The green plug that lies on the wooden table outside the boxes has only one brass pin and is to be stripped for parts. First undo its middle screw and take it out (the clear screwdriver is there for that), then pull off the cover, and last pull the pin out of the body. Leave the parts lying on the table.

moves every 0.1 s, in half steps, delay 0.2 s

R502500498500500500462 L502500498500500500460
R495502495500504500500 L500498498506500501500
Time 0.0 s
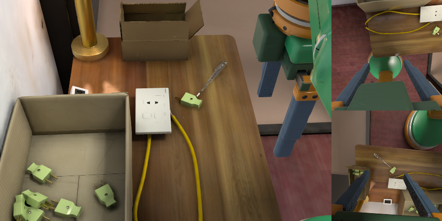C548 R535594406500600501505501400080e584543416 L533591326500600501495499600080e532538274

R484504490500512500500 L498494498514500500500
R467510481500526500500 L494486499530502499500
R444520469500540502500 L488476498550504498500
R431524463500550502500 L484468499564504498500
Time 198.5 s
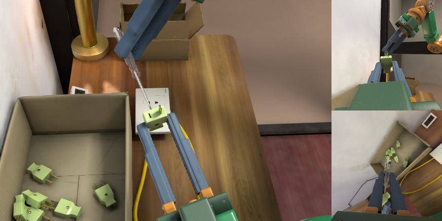C548 R489584348445579473562560551012e540571397 L497592326463467587591468526025e567630272

L502498502544540396500
L502500500544538394500
L502500500544538394500
R502500498 L500500500544538394500
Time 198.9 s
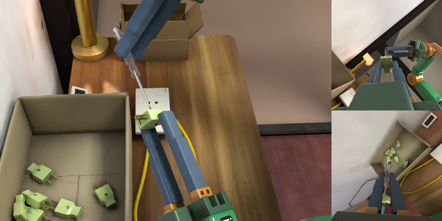C548 R489584348445579473562561550012e541571397 L497592326463467587551415489025e567629271

L500498500544538394500
L502498502544538396500e497500496
R504500497 L502498502544538396500
L502500500544538394500
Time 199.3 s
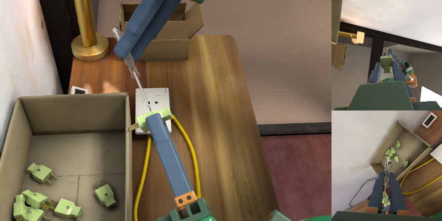C548 R489584348445579473562561550012e541571397 L497592326463468587471415456025e567629268

R504500497 L502500500544538394500
L500498502544538396500
L500498502541536402500
R500498502 L502498500524522437500
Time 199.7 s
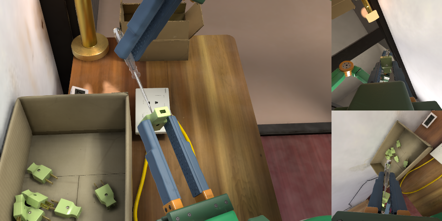C548 R489584348445579473562561550012e541571397 L497592326463467587413479455025e567629266

R499498506 L502498500505506483500
R499496508 L502498500484486541500
R499496506 L500500500467470584500
R498498502 L502500500460464602500
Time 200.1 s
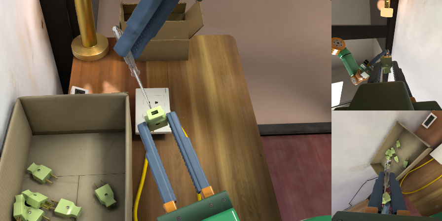C548 R488584349445579472562561550012e541571397 L497592326463468587407513465025e567629264

L502500498458462604500
L502500500458462604500
L500498500456462606500
L502498500456462606500
